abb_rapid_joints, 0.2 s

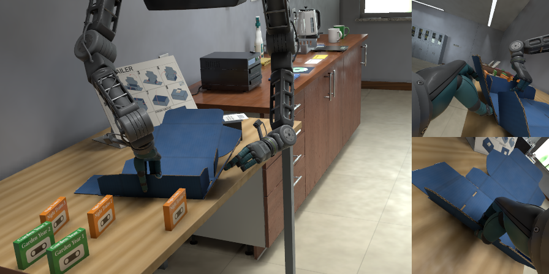R joints 39 5 -72 50 60 -90 -145, 413 -57 35, 15 2 -99, -98 -14 -15, 0, tips 15 34 122, 20 47 125, 3 47 123, -11 45 120. L joints -33 1 4 78 139 -49 -97, 288 155 56, 46 -77 -44, -86 -28 -42, 52, tips 16 -1 125, 15 -92 126, 6 -43 75, -10 -40 66. Torso joints 574. Base. Camera 1730 561 644, -90 -29 -31, -29 96 -7
T_ROB_R: MoveAbsJ [39.4,4.8,-72.0,49.9,60.0,-89.9,-144.7], vmax, fine, tool0;
T_ROB_R: g_MoveTo 0.0;
T_ROB_R: Set_thumb [15.4,33.7,122.2];
T_ROB_R: Set_index [20.4,47.0,124.5];
T_ROB_R: Set_middle [3.3,46.8,123.1];
T_ROB_R: Set_ring [-11.4,45.2,119.7];
T_ROB_L: MoveAbsJ [-33.3,1.0,4.5,77.5,138.5,-49.0,-96.8], vmax, fine, tool0;
T_ROB_L: g_MoveTo 51.6;
T_ROB_L: Set_thumb [16.5,-1.2,124.6];
T_ROB_L: Set_index [14.9,-92.3,125.6];
T_ROB_L: Set_middle [6.1,-43.4,74.6];
T_ROB_L: Set_ring [-10.3,-40.4,66.1];
Set_torso [573.9];
Set_base [0.0,0.0,0.0];

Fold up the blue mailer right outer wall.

T_ROB_R: MoveAbsJ [39.0,4.6,-72.2,49.3,59.6,-88.6,-145.0], vmax, fine, tool0;
T_ROB_R: Set_thumb [19.2,64.6,107.3];
T_ROB_R: Set_index [18.7,25.8,113.4];
T_ROB_R: Set_middle [4.8,39.8,118.9];
T_ROB_R: Set_ring [-11.3,44.6,119.5];
T_ROB_L: MoveAbsJ [-37.5,-1.7,6.1,77.8,139.8,-50.8,-105.8], vmax, fine, tool0;
T_ROB_L: g_MoveTo 48.6;
T_ROB_L: Set_thumb [15.5,-5.2,124.6];
T_ROB_L: Set_index [14.9,-88.2,125.6];
T_ROB_L: Set_middle [6.1,-43.4,73.6];
T_ROB_L: Set_ring [-10.3,-40.4,65.7];
